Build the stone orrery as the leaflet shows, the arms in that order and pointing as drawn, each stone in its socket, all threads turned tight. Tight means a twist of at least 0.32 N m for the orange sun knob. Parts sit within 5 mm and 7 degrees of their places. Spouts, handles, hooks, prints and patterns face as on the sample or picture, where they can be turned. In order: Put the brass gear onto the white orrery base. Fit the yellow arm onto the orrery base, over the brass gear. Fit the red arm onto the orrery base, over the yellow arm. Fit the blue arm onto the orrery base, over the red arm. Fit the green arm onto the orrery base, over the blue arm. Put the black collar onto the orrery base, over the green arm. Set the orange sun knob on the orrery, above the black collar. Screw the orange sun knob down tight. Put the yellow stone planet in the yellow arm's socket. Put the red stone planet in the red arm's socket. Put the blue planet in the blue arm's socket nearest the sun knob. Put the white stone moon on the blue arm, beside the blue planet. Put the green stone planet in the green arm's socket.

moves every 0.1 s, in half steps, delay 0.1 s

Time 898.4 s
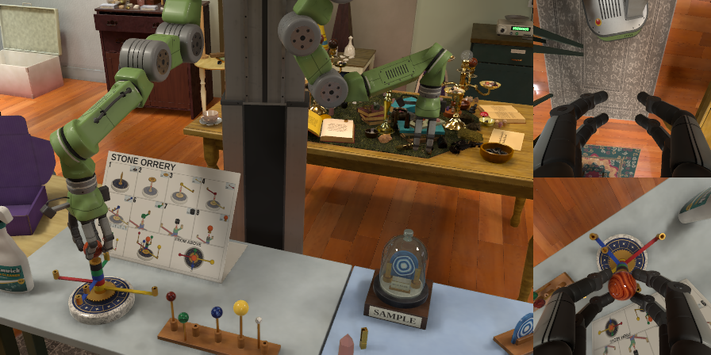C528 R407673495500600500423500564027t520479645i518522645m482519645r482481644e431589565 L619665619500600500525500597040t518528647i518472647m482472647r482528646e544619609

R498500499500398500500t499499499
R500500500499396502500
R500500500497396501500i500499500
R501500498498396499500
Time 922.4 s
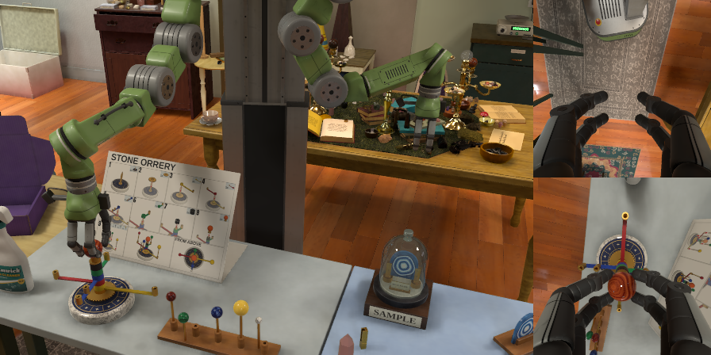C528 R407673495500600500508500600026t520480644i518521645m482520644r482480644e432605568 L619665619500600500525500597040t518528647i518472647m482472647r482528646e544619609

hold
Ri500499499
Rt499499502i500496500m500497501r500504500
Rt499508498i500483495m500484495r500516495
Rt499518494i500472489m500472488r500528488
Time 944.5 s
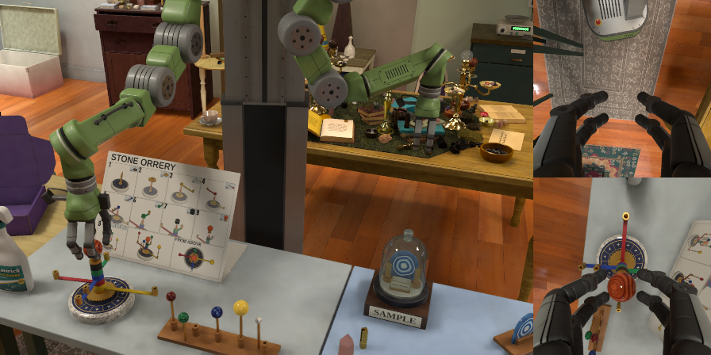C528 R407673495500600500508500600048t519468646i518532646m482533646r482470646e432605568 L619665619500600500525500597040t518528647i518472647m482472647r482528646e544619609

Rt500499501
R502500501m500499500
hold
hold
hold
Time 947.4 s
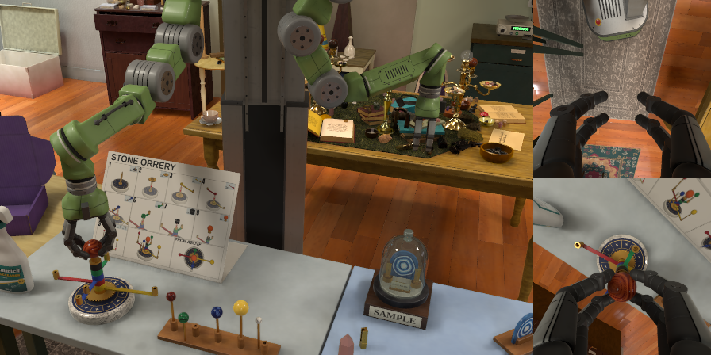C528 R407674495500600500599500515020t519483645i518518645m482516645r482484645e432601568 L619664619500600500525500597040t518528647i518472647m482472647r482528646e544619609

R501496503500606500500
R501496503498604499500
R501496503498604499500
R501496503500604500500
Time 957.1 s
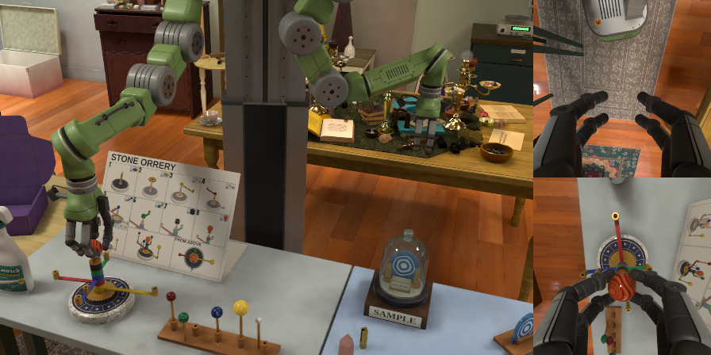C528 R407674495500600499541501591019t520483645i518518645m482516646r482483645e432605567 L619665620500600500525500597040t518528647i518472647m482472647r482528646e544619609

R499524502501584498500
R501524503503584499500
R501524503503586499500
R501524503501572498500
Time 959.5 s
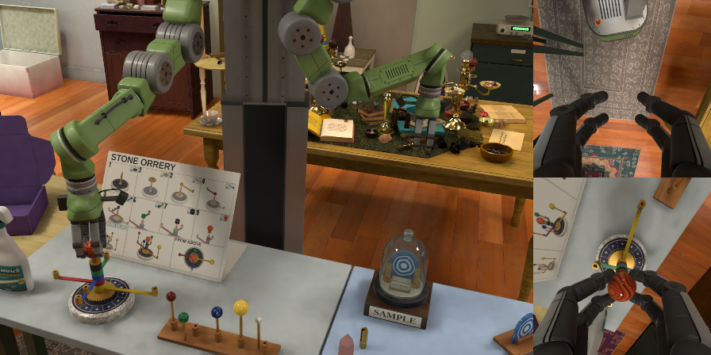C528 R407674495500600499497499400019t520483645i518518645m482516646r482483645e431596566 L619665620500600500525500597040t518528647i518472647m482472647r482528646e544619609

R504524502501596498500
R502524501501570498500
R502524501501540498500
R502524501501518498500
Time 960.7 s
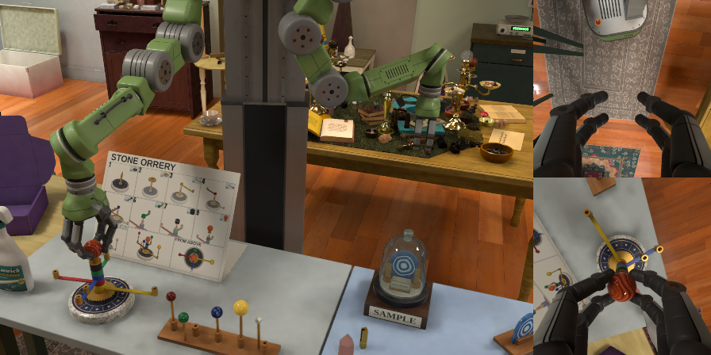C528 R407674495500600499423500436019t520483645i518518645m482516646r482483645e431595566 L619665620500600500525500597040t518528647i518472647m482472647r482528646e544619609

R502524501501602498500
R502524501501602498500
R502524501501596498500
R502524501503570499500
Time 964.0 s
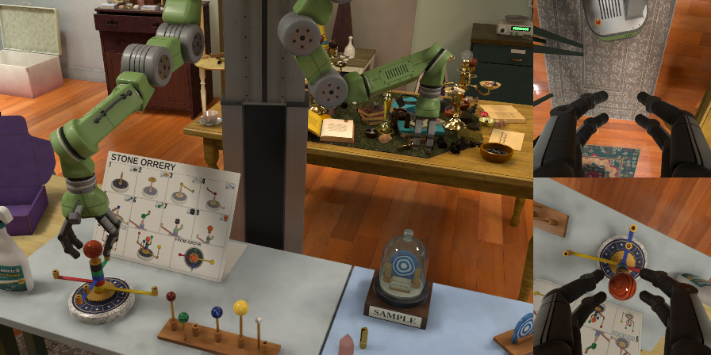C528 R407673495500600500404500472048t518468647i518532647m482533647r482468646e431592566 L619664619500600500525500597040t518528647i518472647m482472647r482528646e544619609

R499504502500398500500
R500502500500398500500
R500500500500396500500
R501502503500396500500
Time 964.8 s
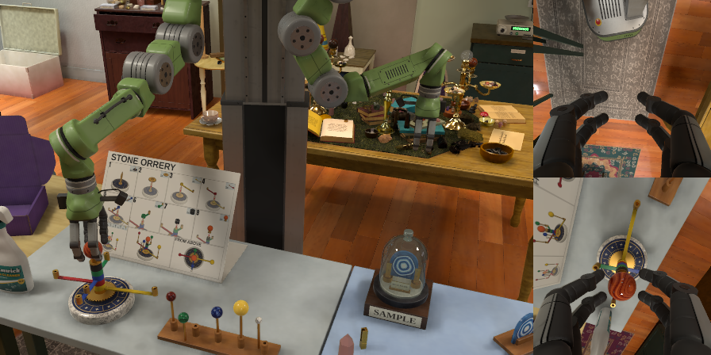C528 R407673495500600500526500403047t518468647i518531647m482531646r482468646e431597567 L619665619500600500525500597040t518528647i518472647m482472647r482528646e544619609

R499500502498396499500
R501502503500398500500
R501502503499398502500
R500502500499396502500
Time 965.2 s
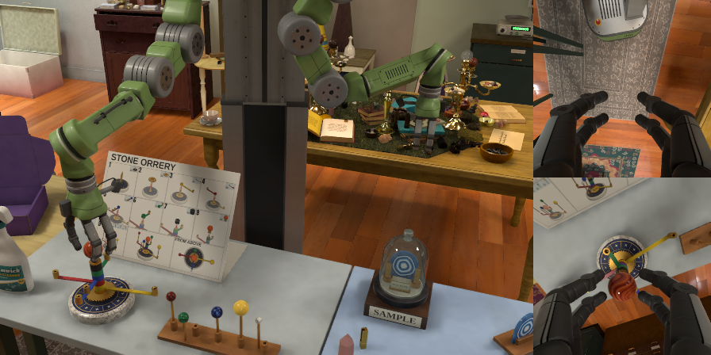C528 R407673495500600500586500450047t518468647i518531647m482531646r482468646e432600567 L619665619500600500525500597040t518528647i518472647m482472647r482528646e544619609

R500502500500396500500
R502502501500398500500
R499500502500398500500
R499500502500398500500
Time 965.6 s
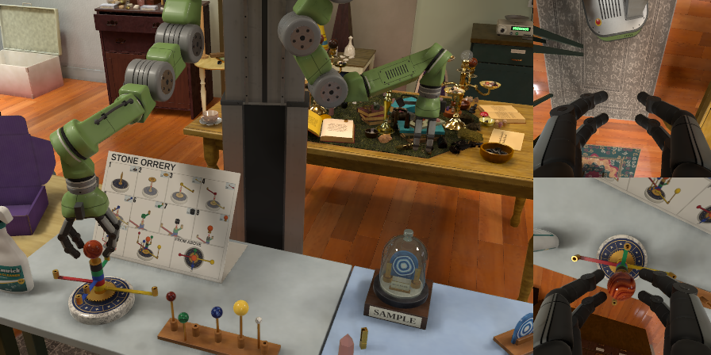C528 R407673495500600500597500525047t518468647i518531647m482531646r482468646e432602568 L619665619500600500525500597040t518528647i518472647m482472647r482528646e544619609

R499500502500396500500
R501502503500396500500
R502502501498398499500
R501502503500396500500
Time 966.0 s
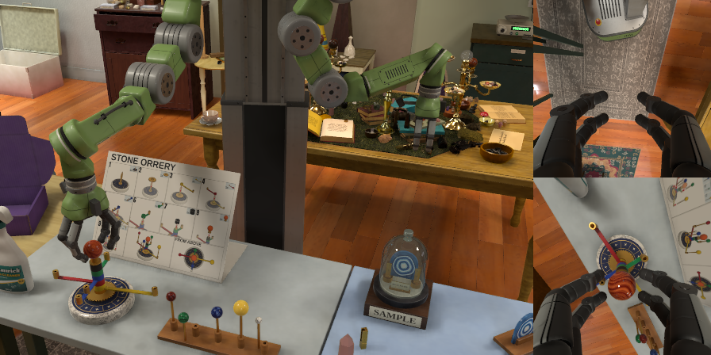C528 R407673495501600500552500586047t518468647i518531647m482531646r482468646e432604568 L619665619500600500525500597040t518528647i518472647m482472647r482528646e544619609

R499502502499404502500
R500500500497440501500
R499502502
R499502502500498500500
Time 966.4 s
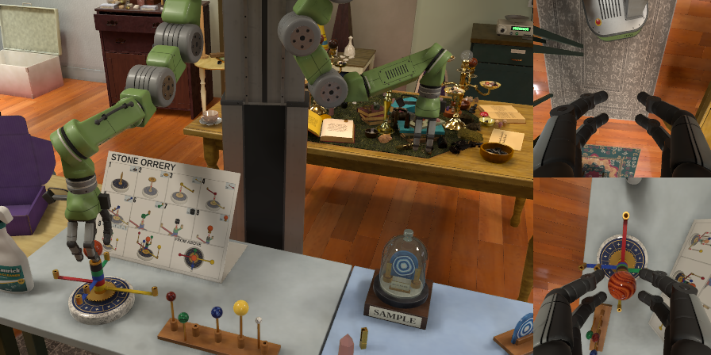C528 R407673495500600499508501600047t518468647i518531647m482531646r482468646e432605568 L619665619500600500525500597040t518528647i518472647m482472647r482528646e544619609

hold
Rt500503500i500497500m500498500r500502500
Rt500509500i500492500m500492500r500508500
Rt500512500i500488500m500488500r500511500
Rt500512500i500488500m500488500r500511500
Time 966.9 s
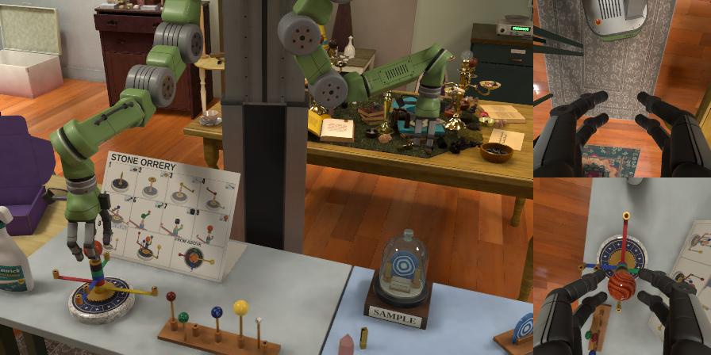C528 R407673495500600500508500600038t518474647i518527647m482527646r482472646e432605568 L619665619500600500525500597040t518528647i518472647m482472647r482528646e544619609

Ri500489500m500489500r500511500
Rt500500499i500499500m500495500r500504500
Rt500503499i500497499m500498499r500501500
Rt500516494i500479491m500481492r500518493
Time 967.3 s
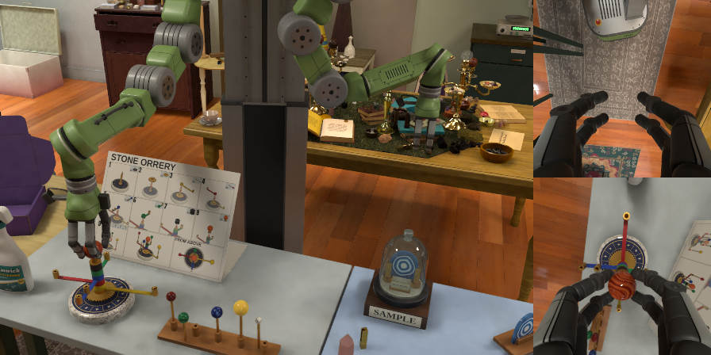C528 R407673495500600500508500600027t518479647i518521647m482520647r482480647e432605568 L619665619500600500525500597040t518528647i518472647m482472647r482528646e544619609

Rt500527488i500465482m500468483r500532483
Rt500527487i500464481m500466482r500533482
Rt500525488r500531483
Rr500531484
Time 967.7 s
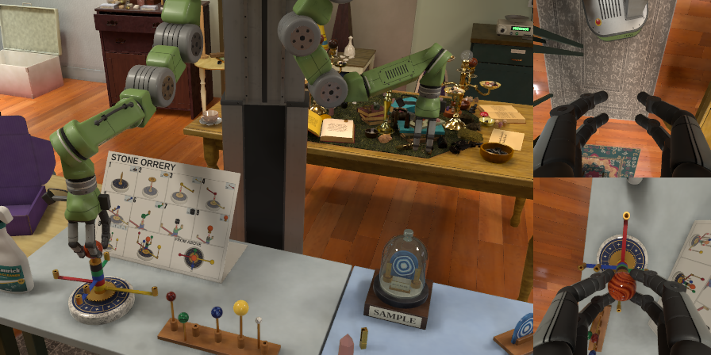C528 R407674495500600500508500600020t519482646i518518646m482517646r482483645e432605568 L619665619500600500525500597040t518528647i518472647m482472647r482528646e544619609

Rt499527486i500462478m500464480r500535481
Rt499530484i500458474m500461476r500538477
Rt499533481i500455470m500458472r500542473
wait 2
R499504502500506500500
R499512502500512500500
R499518502500522500500t498529485i500459475m500461476r500538477
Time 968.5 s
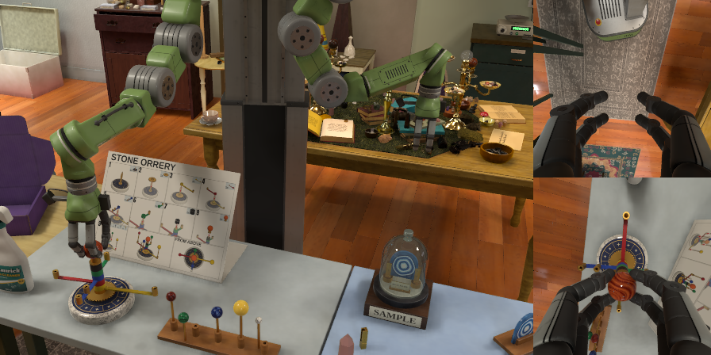C528 R407674495500600500511500599019t520483645i518518646m482516645r482484645e432605568 L619665619500600500525500597040t518528647i518472647m482472647r482528646e544619609

R499522502500536500500t498532482i500455471m500458472r500541473
R499524502501558498500
R499524502501574498500
R501524503501582498500t499532482
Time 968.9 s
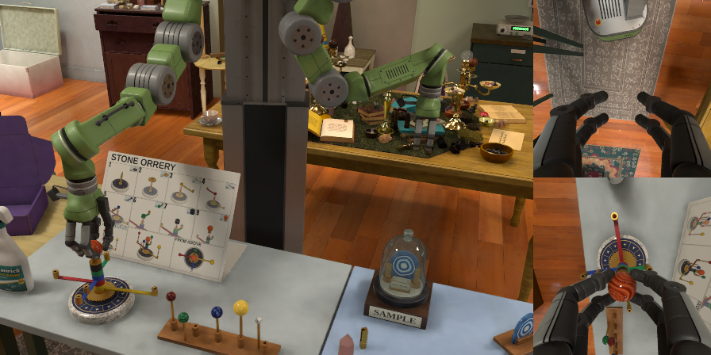C528 R407674495500600499543501590019t519483645i518518646m482517645r482484645e432604567 L619665620500600500525500597040t518528647i518472647m482472647r482528646e544619609

R500524504501584498500
R500524504501586498500
R501524503501582498500
R501524503501560498500
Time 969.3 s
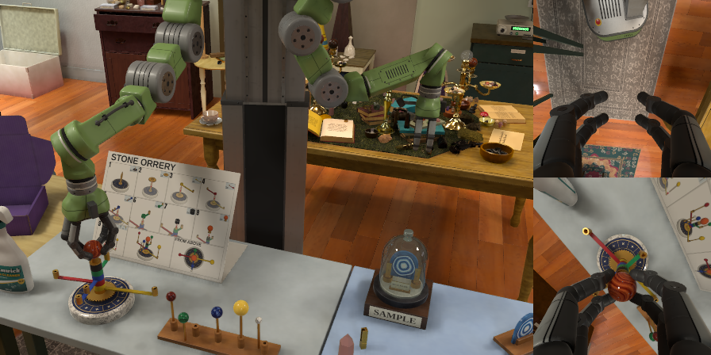C528 R407674495500600499587501549019t520483645i518518646m482516645r482484645e432602567 L619665620500600500525500597040t518528647i518472647m482472647r482528646e544619609

R501524503501536498500
R501524503503518499500
hold
hold
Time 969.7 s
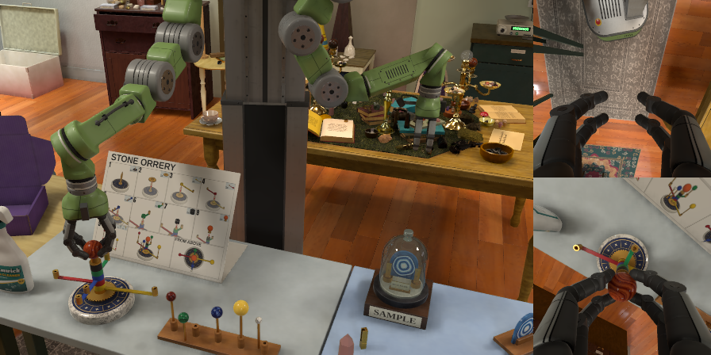C528 R407674495499600499596501527019t520483645i518518646m482516645r482484645e432602567 L619665620500600500525500597040t518528647i518472647m482472647r482528646e544619609

R501522503501542498500
R501522503501584498500
R501524503501600498500
R501522503501602498500
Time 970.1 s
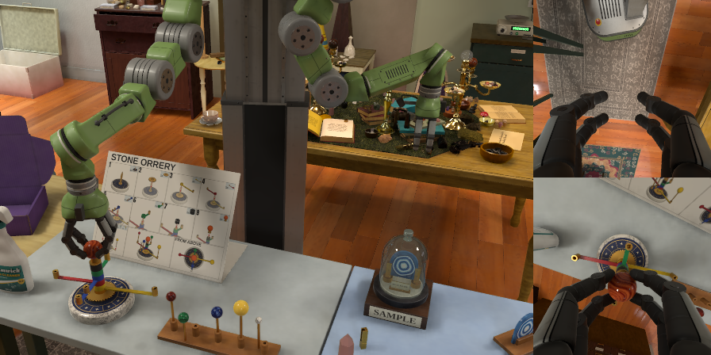C528 R407674495500600499599500488019t520483645i518518646m482516645r482484645e431600566 L619665620500600500525500597040t518528647i518472647m482472647r482528646e544619609

R501522503501604498500
R503522504501598498500
R503522504501572498500
R503522504501542498500
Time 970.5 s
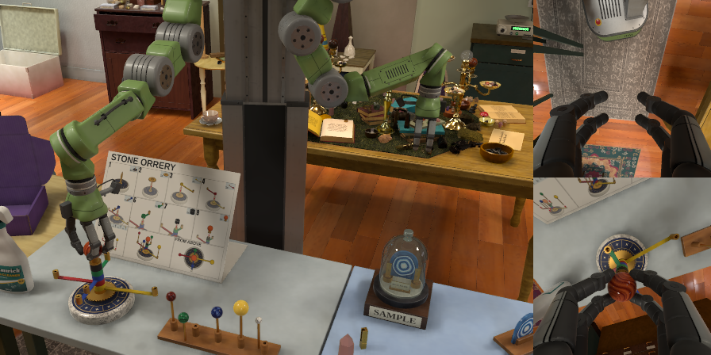C528 R407674495500600499568500427019t520483645i518518646m482516645r482484645e431598566 L619665620500600500525500597040t518528647i518472647m482472647r482528646e544619609

R503522504500520500500
hold
hold
R503522504501548498500
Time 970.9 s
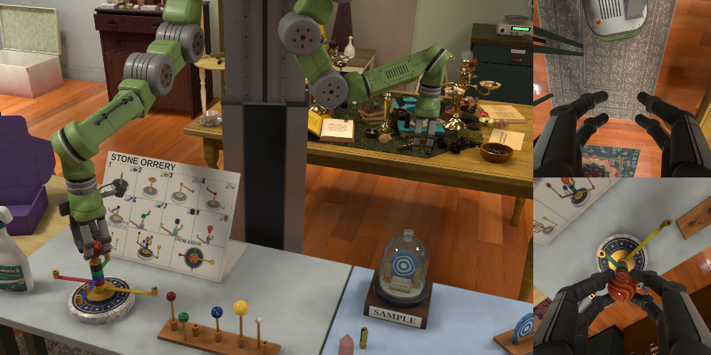C528 R407674495499600499559500419019t520483645i518518646m482516645r482484645e431598567 L619665620500600500525500597040t518528647i518472647m482472647r482528646e544619609

R503522504501592498500
R503522504501608498500
R504522502501604498500
R504522502501576498500
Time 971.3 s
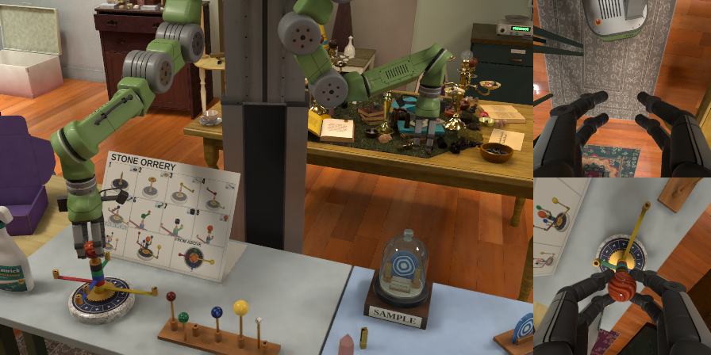C528 R407674495500600499503499400019t519483646i518518645m482516645r482484645e431595566 L619665620500600500525500597040t518528647i518472647m482472647r482528646e544619609

R504522502501544498500
R502522501501524498500
hold
hold
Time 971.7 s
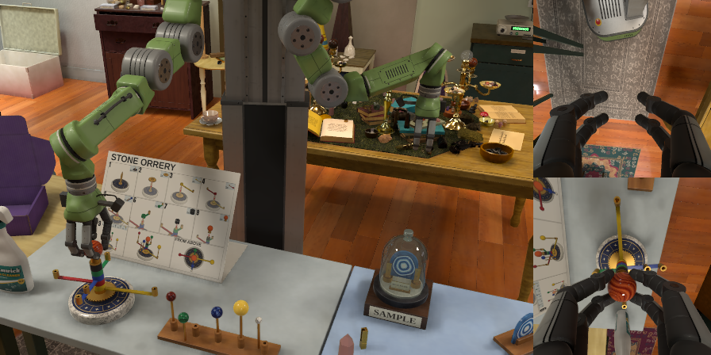C528 R407674495500600499477499403019t519483646i518517645m482516645r482484645e431594565 L619665620500600500525500597040t518528647i518472647m482472647r482528646e544619609

hold
R503508504500504500500t500526487i500465481m500466481r500533482
R503498504500502500500t500509497i500487496m500487496r500512496
R502496501t500499500i500499500m500499500r500500501
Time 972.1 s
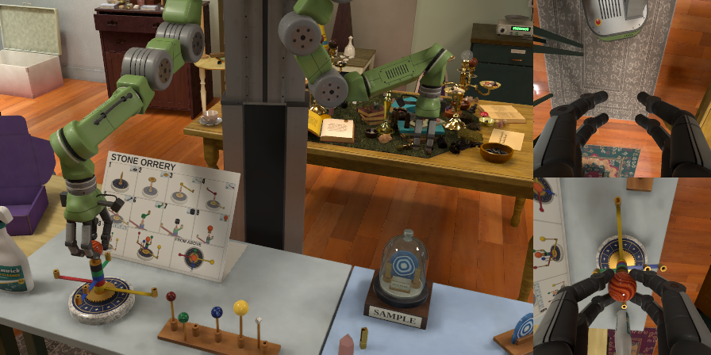C528 R407674495500600499478499403020t519483646i518518646m482517645r482484645e431595566 L619665620500600500525500597040t518528647i518472647m482472647r482528646e544619609

R502496501500504500500t500499500i500501500m500501500r500499500
R503496504t500499499r500500499
R501494503t500499499i500502499m500501499r500499499
R501480503t499495499i500505499m500505499r500495499
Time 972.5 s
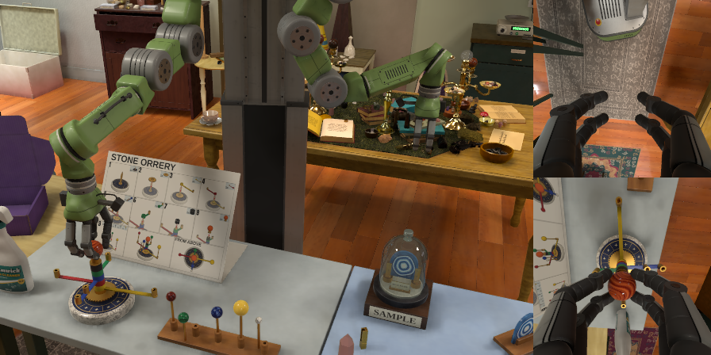C528 R407673495500600500477500403026t519479646i518521647m482520646r482481646e431594567 L619664619500600500525500597040t518528647i518472647m482472647r482528646e544619609

R502466501500500500500t499488500i500512499m500512500r500487500
R508458502501496503500t499490501i500511500m500512501e508492506
R519456498498488508500m500508501r500491501
R551478488495470518500i500502501r500497501
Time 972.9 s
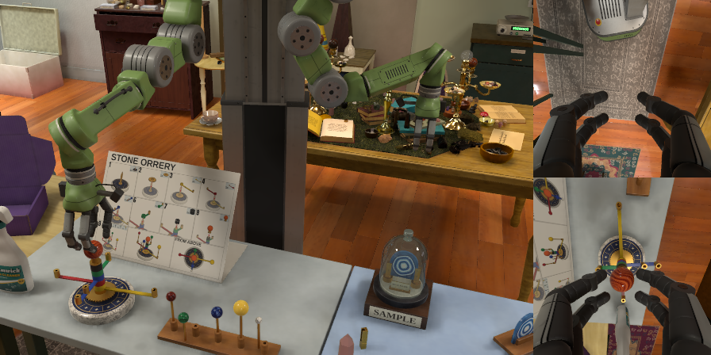C528 R408665495498600499479499402046t518469646i518531646m482530646r482470646e434593569 L619665619500600500525500597040t518528647i518472647m482472647r482528646e544619609

R582504477494454529500
R599520474495446536500
R599522474499446538500
R583520480500454534500
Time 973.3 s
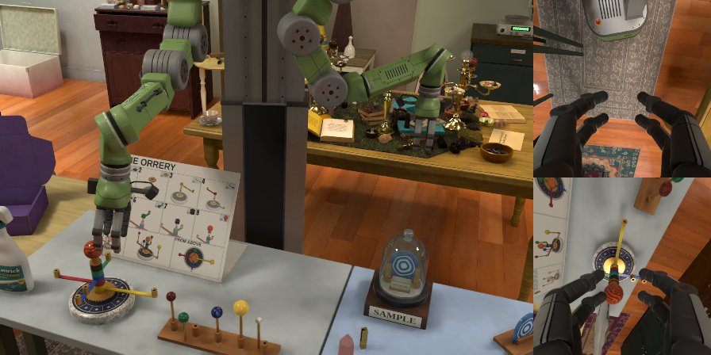C528 R425666490478597492514495401048t518468646i518532647m482531646r482468647e447598571 L619665619500600500525500597040t518528647i518472647m482472647r482528646e544619609

R560516484501464525500
R531510491500480513500
hold
R499502502
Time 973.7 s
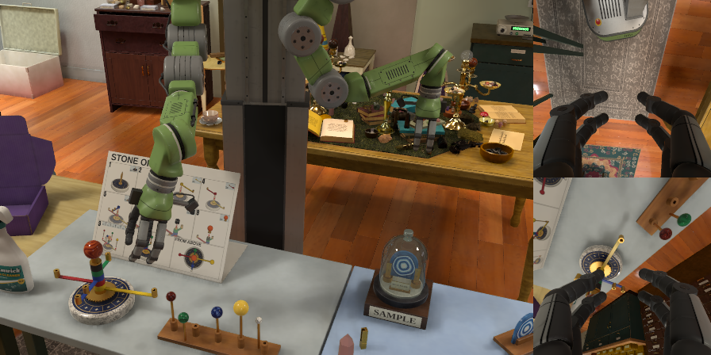C528 R436668486465593486536500407048t518468646i518532647m482531646r482468647e452600571 L619665619500600500525500597040t518528647i518472647m482472647r482528646e544619609

hold
hold
hold
B503497505
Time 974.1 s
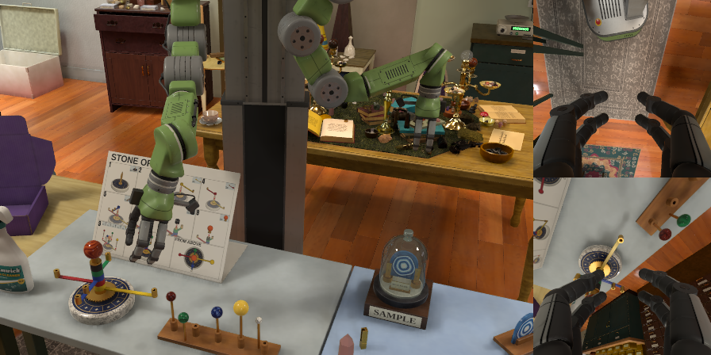C528 R436668486465593486536499407048t518468646i518532647m482531646r482468647e452600571 L619665619500600500525500597040t518528647i518472647m482472647r482528646e544619609

B510490518
B521481535
B531473550
R490510493 B537469559
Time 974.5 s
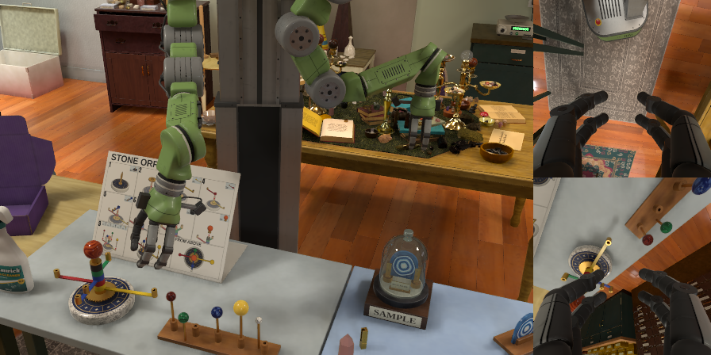C528 R443667474466592482544499410048t518468646i518532647m482531646r482468647e450600559 L613665624500600499516501599040t518528647i518472647m482472647r482528646e538619606

B538468561
B534471555
B526477544
B516487527
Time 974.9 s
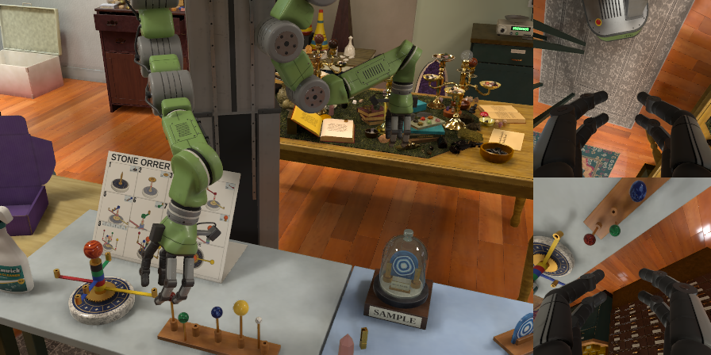C528 R455669450470593478558500419048t518468646i518532647m482531646r482468647e450600538 L598664626500600501499499600040t518528647i518472647m482472647r482528646e529619599

hold
hold
hold
R498502499500500500500
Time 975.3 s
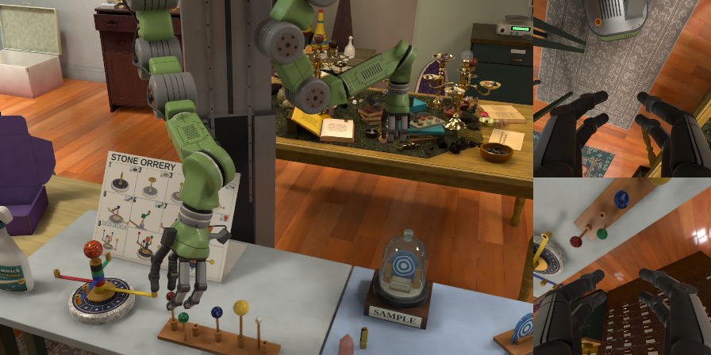C528 R459667451470593477560499420048t518468646i518532647m482531646r482468647e451600537 L598665629500600500498500600040t518528647i518472647m482472647r482528646e529619598

hold
hold
hold
hold
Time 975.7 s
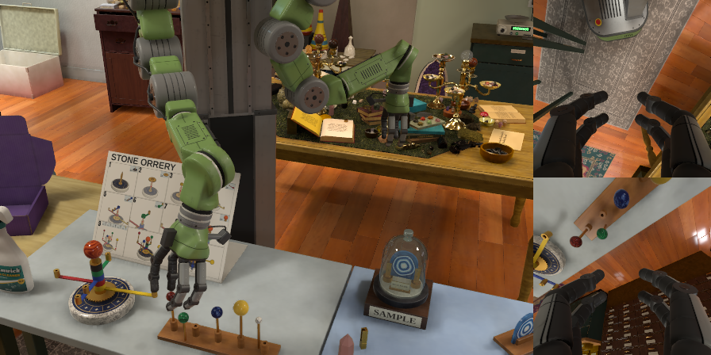C528 R458669449470593478560500420048t518468646i518532647m482531646r482468647e451600536 L598664627500600500498500600040t518528647i518472647m482472647r482528646e529619598

hold
hold
R523502507500494500500t500501500i500498500m500499500r500502500
R548504511500488500500t500505500i500492499m500493499r500508499
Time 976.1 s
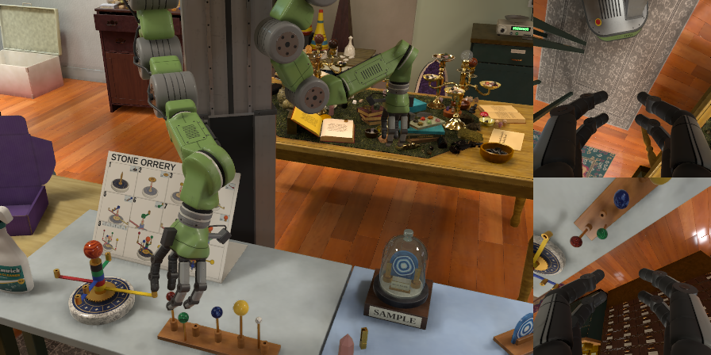C528 R460668450471593477561500421047t518468646i518531647m482531646r482468647e451600536 L598665628500600500498500600040t518528647i518472647m482472647r482528646e529619598

R570504518500484500500t500502500i500499500m500499500r500501500
R581504522500482500500t500505499i500493499m500493499r500507499
R586504522500482500500t500499500i500503500m500502500r500497500
R579506521500482500500
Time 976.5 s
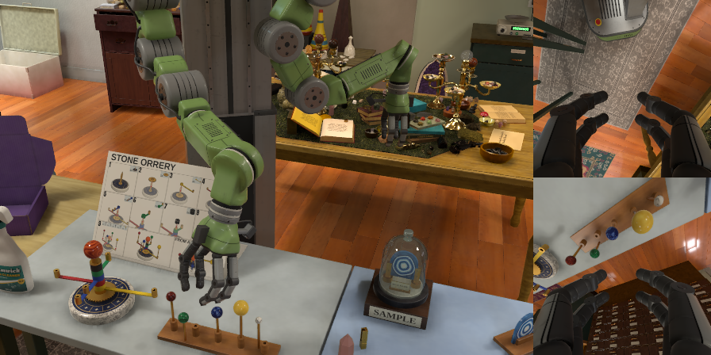C528 R477669454473593473571500429038t518472646i518526646m482526646r482474646e457600538 L598665628500600500498500600040t518528647i518472647m482472647r482528646e529619598

R563514517500486500500m500504501
R545520512501490498500
R523514507501494498500
hold
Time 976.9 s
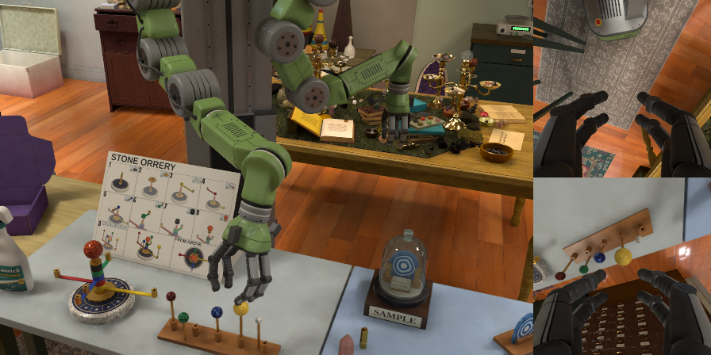C528 R488672456475593472576500435044t518470646i518530646m482530647r482470646e462600538 L598665628500600500498500600040t518528647i518472647m482472647r482528646e529619598

hold
R497502501
R497504501
R498516499
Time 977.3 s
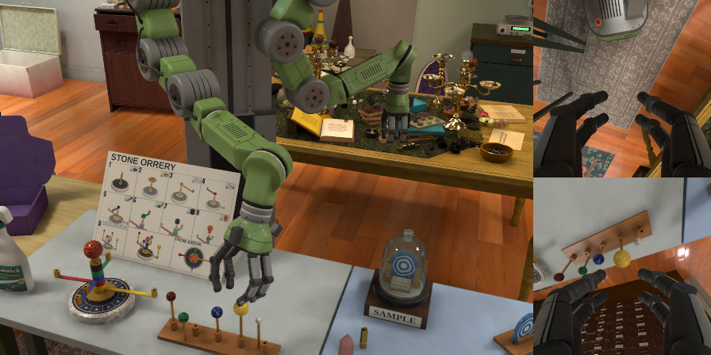C528 R488672456476593471576500435044t518470646i518530646m482530647r482470646e462600538 L598665628500600500498500600040t518528647i518472647m482472647r482528646e529619598

R496528498498498499500
R496534498
R497534501
R499530502
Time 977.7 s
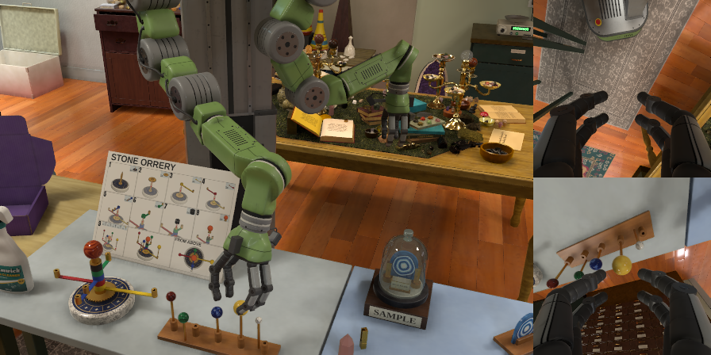C528 R488678456476593471577500436044t518470646i518530646m482530647r482470646e462602537 L598665628500600500498500600040t518528647i518472647m482472647r482528646e529619598

R499524502
R497514501
hold
hold
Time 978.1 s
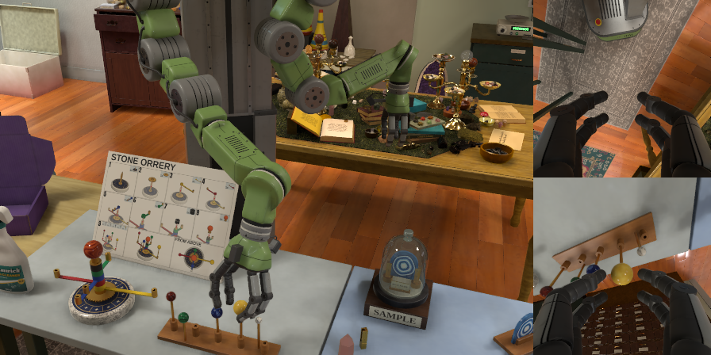C528 R488681456476593471577500436044t518470646i518530646m482530647r482470646e462602536 L598665628500600500498500600040t518528647i518472647m482472647r482528646e529619598

hold
hold
hold
R497502501
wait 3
Rt500505500i500495500m500494500r500505500
Rt500511500i500489500m500489500r500510500
Rt500502500i500496500m500496499r500504500
Rt500506498i500491498m500490497r500509498
